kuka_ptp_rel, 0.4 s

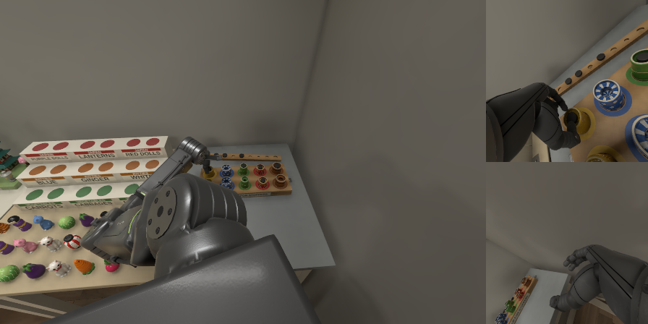R joints -4 50 -47 137 15 -18 111, 308 -3 148, -8 99 -14, 97 4 -25, 55, tips 12 6 104, 20 73 106, 6 73 105, -9 34 55, -18 32 50. L joints -47 23 64 111 33 -68 38, 139 640 65, 4 -4 -100, -29 -96 2, 13, tips 15 -21 91, 15 -55 92, 6 -38 53, -8 -34 48, -18 -34 44. Torso joints 752. Base. Head 69 44. Camera 79 78 626, 26 67 -69, 93 -36 0

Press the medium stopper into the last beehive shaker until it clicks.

L: PTP_REL {A1 0.78, A2 2.11, A3 -0.73, A4 -1.59, A5 -2.01, A6 -0.44, A7 0.35}
L: GRIP(16.0)
L: SET_index({index_x -0.5, index_y -1.5, index_z 0.0})
L: SET_middle({middle_x 0.0, middle_y 0.4, middle_z 6.4})
L: SET_ring({ring_x 0.0, ring_y -0.4, ring_z 4.1})
L: SET_little({little_x 0.0, little_y 1.0, little_z 3.1})
